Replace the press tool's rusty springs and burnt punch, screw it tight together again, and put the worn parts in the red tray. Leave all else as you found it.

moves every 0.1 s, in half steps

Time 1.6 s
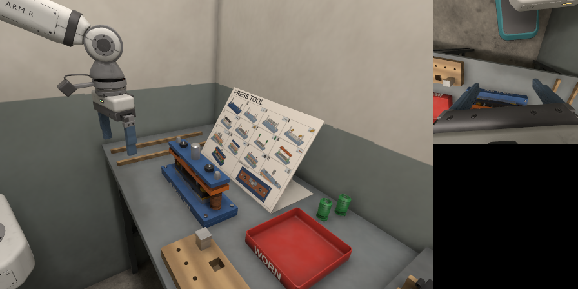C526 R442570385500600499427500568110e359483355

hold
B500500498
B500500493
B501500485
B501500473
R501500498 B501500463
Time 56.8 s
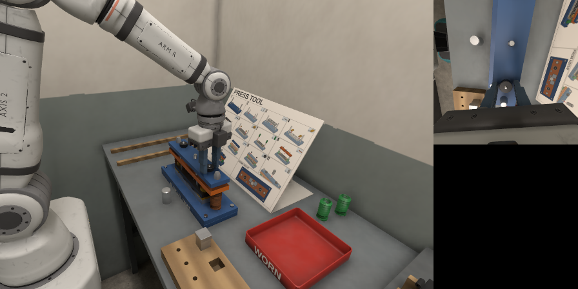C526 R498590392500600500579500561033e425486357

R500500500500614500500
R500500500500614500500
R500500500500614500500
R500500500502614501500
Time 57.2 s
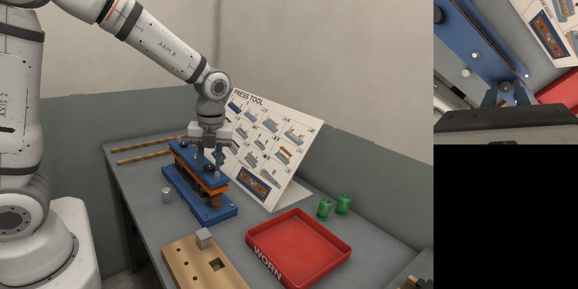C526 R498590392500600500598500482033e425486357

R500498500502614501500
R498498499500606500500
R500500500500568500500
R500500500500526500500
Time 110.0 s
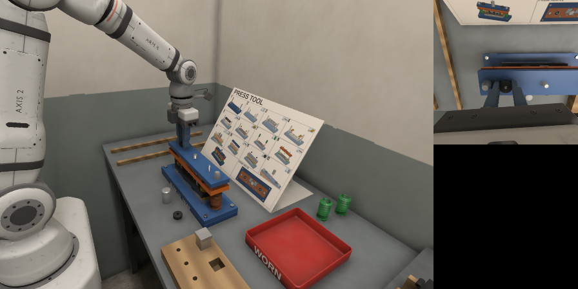C526 R477590427500600500559500419024e422486367

R497500500500500500509
hold
R500500500
R503500500500508500500
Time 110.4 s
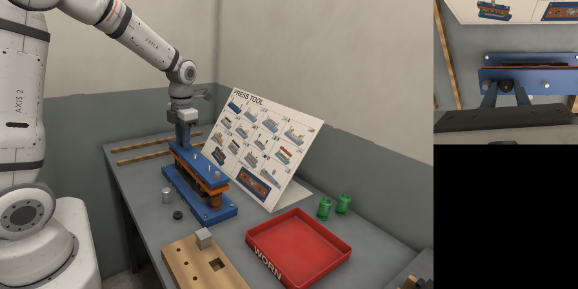C526 R476590427500600500559500419033e422486367

R502498501500548500500
R500498500500590500500
R498500499500610500500
R500500500502612501500
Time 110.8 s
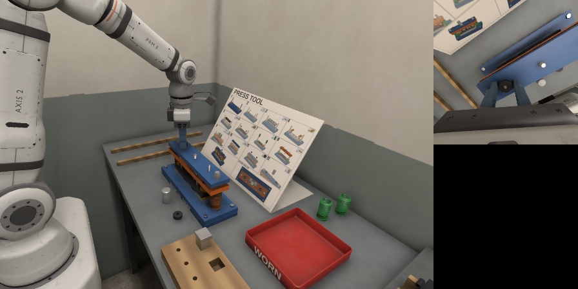C526 R476590427500600500499500400033e422486367

R500500500502614501500
R500500500500614500500
R500500500499614502500
R500500500499614502500
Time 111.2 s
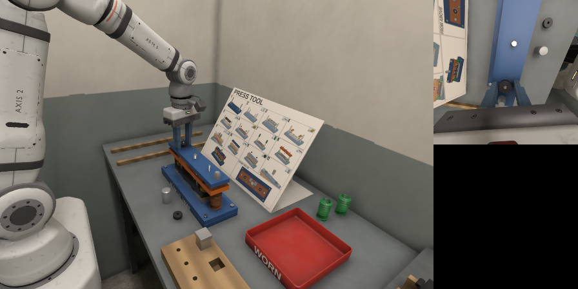C526 R476590427500600500425500434033e422486367

R500500500500614500500
R500498500500614500500
R500498500500614500500
R500500500500614500500
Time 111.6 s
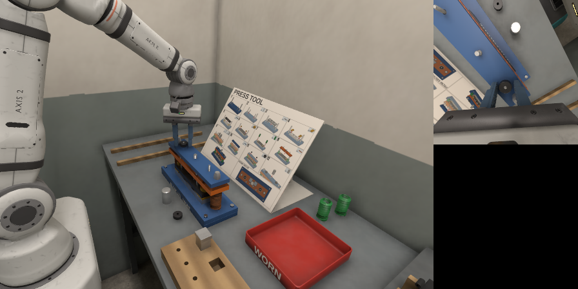C526 R477590427500600500401500511033e422486367

R498500499502614501500
R498500499502614501500
R500500500499614502500
R502500501499614502500
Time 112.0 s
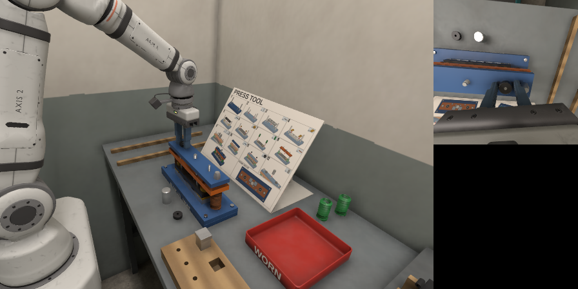C526 R476590427500600499442500581033e422487367

R500500500500614500500
R498500499502614501500
R500500500502614501500
R502500501500614500500
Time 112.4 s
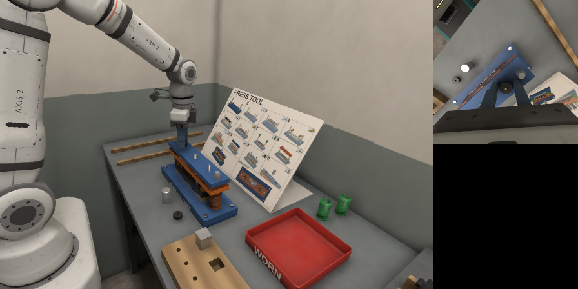C526 R476590427500600500522500598033e422487367

R500498500500614500500
R498498499500614500500
R500500500500614500500
R500500500502614501500
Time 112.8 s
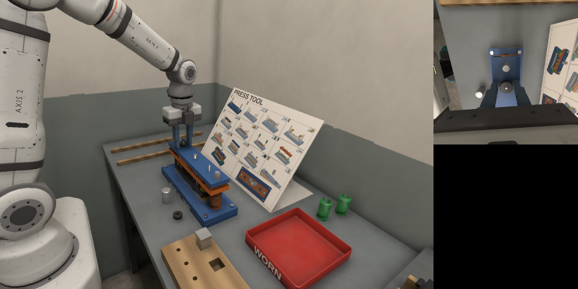C526 R476590427500600500587500549033e422487367

R500500500502614501500
R500500500500614500500
R500500500499614502500
R500500500500606500500
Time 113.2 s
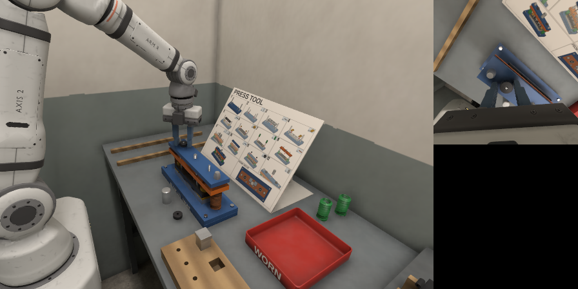C526 R476590427500600500595500469033e422487367

R501498498500568500500
R500498500500526500500
hold
hold
R498500499500498500467
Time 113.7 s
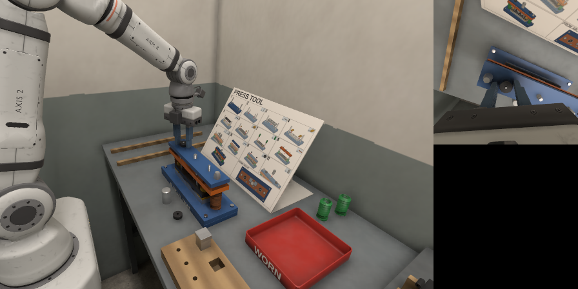C526 R476590427500600500587500450033e422486367

hold
R500500500500500500500
hold
R499500502500492500500
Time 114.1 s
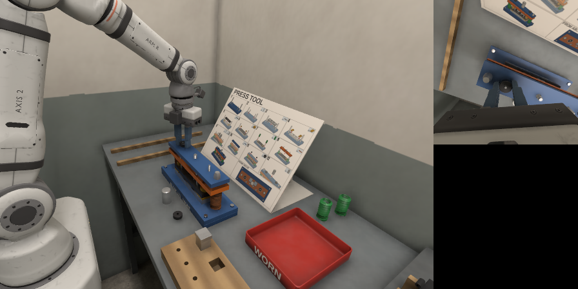C526 R477590427500600500587500451025e422486367

R499500502500454500500
R499500502500412500500
R499500502500390500500
R499500502500384500500
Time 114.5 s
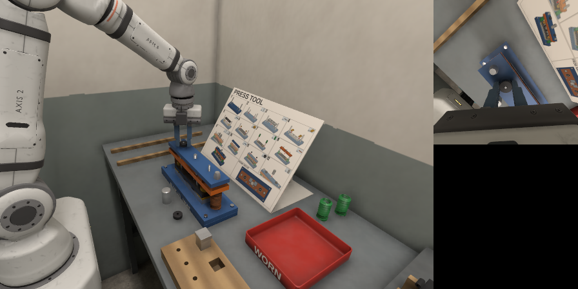C526 R477590427500600500599500511025e422487367

R499500502500384500500
R496500502501384498500
R496500502501384498500
R496500502500384500500
